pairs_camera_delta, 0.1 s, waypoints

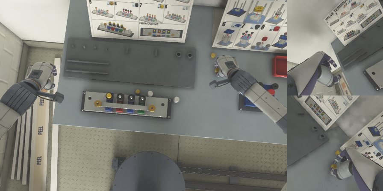R 324 -112 1092, -1 15 99, -18 -97 15, 5, tips 15 33 124, 15 62 125, 6 44 67, -10 40 59, -21 40 54. L -327 -60 901, -2 16 99, -9 98 -16, 16, tips 15 -25 124, 15 -68 125, 6 -44 75, -10 -41 66, -21 -39 60. Camera 1078, 1 -16 -99

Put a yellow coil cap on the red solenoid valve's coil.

R: position x=-29 y=+2 z=-51 grip=-5 thumb thumb_x=+0 thumb_y=+6 thumb_z=-1 index index_x=+0 index_y=-5 index_z=-1 middle middle_x=+0 middle_y=+0 middle_z=+0 ring ring_x=+0 ring_y=+0 ring_z=+0 little little_x=+0 little_y=+0 little_z=+0 | L: position x=+0 y=+0 z=+0 grip=+1 thumb thumb_x=+0 thumb_y=+0 thumb_z=+0 index index_x=+0 index_y=+0 index_z=+0 middle middle_x=+0 middle_y=+0 middle_z=+0 ring ring_x=+0 ring_y=+0 ring_z=-2 little little_x=+0 little_y=+0 little_z=+0
